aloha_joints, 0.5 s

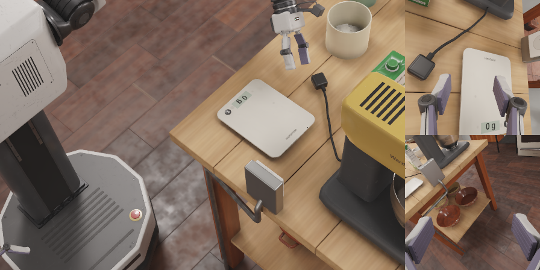R joints 157 53 125 75 -21 45, 540 -274 1100, 62 70 -36, 63 -72 -30, 96. L joints 166 80 88 -41 -42 -13, 555 574 1012, 61 -39 -69, 0 -87 49, 56. Torso joints 664. Camera 1267 -297 2390, -45 33 -83, 71 70 -11
[2.894, 1.389, 1.539, -0.721, -0.725, -0.224, 0.58, 2.739, 0.924, 2.179, 1.309, -0.370, 0.785, 1.00, 0.664]

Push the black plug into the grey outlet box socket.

[2.733, 1.364, 1.404, -0.565, -0.639, -0.978, 0.58, 2.739, 0.924, 2.178, 1.309, -0.370, 0.784, 1.00, 0.664]
